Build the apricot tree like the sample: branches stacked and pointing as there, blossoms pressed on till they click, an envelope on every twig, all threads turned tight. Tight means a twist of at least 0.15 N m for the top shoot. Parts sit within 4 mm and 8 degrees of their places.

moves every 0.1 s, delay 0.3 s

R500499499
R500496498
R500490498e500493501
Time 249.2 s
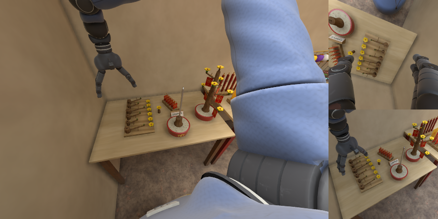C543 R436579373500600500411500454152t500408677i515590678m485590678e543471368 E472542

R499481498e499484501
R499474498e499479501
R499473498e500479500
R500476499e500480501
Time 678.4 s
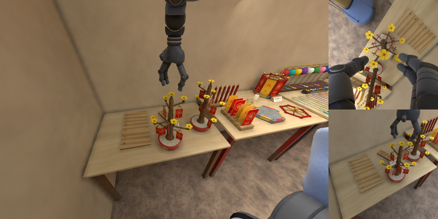C537 R509562381501600500429500571079t500449677i515550679m485550678e604459327 E488537

R519507442e536506481
R518507441e534507482
R516508442e532508484
R516508443e531508483
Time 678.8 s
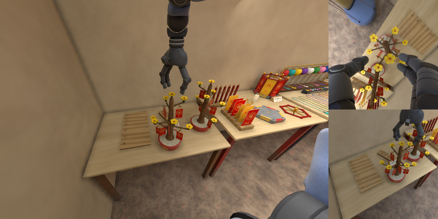C537 R513564369501600501429500571079t500449677i515551679m485550678e614460321 E488537

R516508443e531509482
R516507446e529509483
R510504465
R503500487
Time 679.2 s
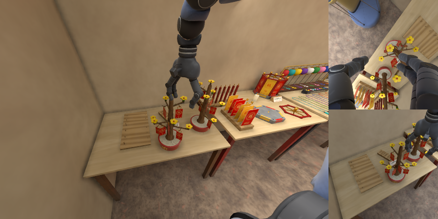C537 R519567348500600502429499571079t500449677i515551679m485550678e623462316 E488537

hold
hold
R499499498
hold
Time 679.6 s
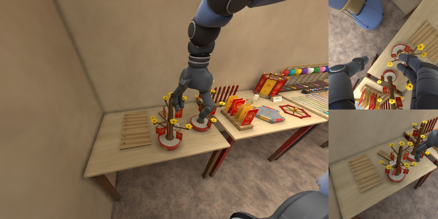C537 R524570334500600501429499571079t500449677i515551679m485550678e630464312 E488537

hold
hold
hold
hold
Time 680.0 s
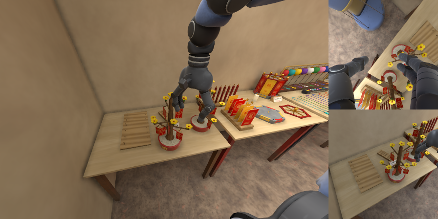C537 R524570334500600501429500571079t500449677i515551679m485550678e630464312 E488537

hold
hold
hold
hold
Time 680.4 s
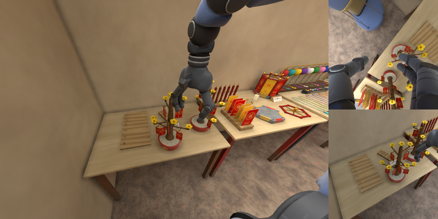C537 R524570334500600501429500571079t500449677i515551679m485550678e630464312 E488537

hold
hold
hold
hold
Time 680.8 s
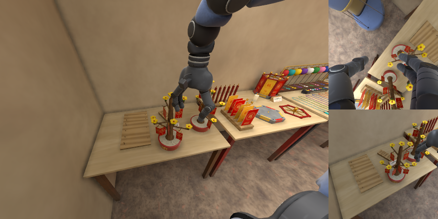C537 R524570334500600501429500571079t500449677i515551679m485550678e630464312 E488537

done
